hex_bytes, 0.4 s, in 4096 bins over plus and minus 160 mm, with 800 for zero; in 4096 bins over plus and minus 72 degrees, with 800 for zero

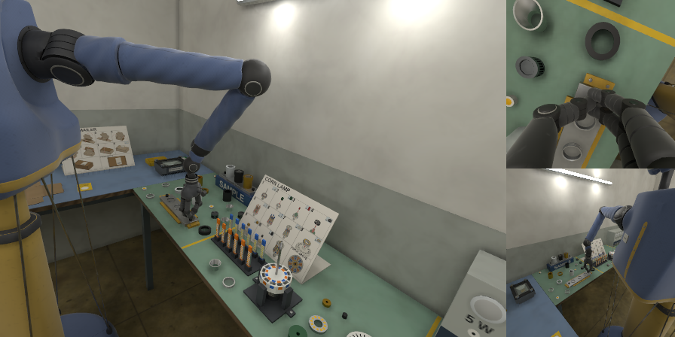R -235 684 1080, 1 100 1, -54 1 -84, 0, tips 0 -2 171, 15 4 175, -15 4 175. Base. Camera 730, 4 36 93, 100 -10 0

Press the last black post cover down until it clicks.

7FF80383B800800800FFE8007F680F800800800800800800800800800
